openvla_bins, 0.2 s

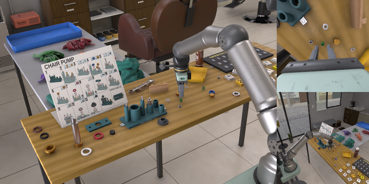R 206 3 1570, 6 86 51, 0 -51 86, 29. Base. Camera 861, -6 -86 -51

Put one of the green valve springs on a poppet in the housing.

128 135 131 128 127 128 67 128 128 128
